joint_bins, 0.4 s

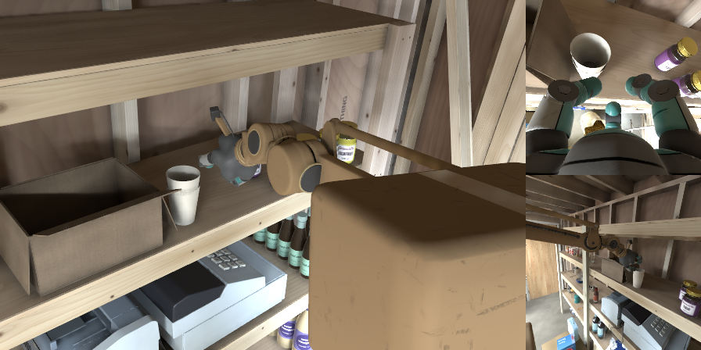R joints 16 8 99 8 35 90, 673 -163 195, 81 -14 -57, -27 -95 -15, 34, tips 0 -27 119, 24 14 119, -23 13 119. Torso joints 452. Camera -62 444 683, 62 -62 -47, -68 -73 7

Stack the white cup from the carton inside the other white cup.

128 92 134 134 108 122 65 128 128 128 128 128 128 128 128 128 128
